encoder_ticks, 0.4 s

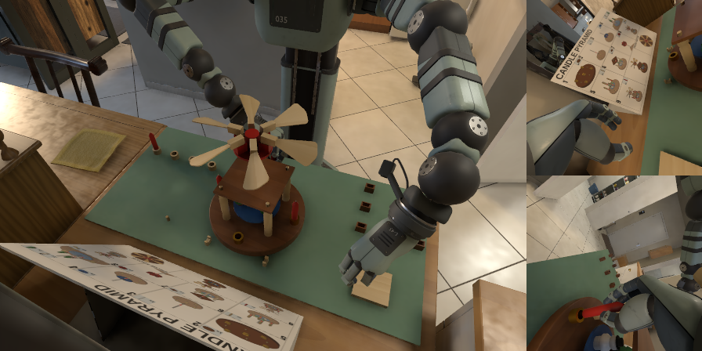R joints 102 23 57 102 9 -4 -111, 472 65 103, 29 23 -93, -14 97 20, 5, tips 12 29 104, 20 48 105, 5 45 105, -8 35 47. L joints 104 22 13 35 -18 -45 -42, 701 301 151, 0 0 -100, -82 58 0, 30, tips 12 -18 104, 20 -61 105, 6 -61 105, -8 -34 55. Torso joints 728. Base. Camera 968 244 646, -61 -25 -75, -36 93 -2
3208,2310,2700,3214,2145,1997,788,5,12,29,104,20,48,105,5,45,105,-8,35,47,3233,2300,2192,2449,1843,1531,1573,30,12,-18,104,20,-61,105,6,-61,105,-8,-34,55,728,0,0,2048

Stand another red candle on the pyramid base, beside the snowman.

3205,2309,2698,3212,2142,1999,785,0,14,43,100,18,39,102,5,41,103,-8,35,47,3233,2300,2193,2449,1843,1532,1573,30,12,-19,105,20,-60,105,6,-60,105,-8,-34,55,728,0,0,2048
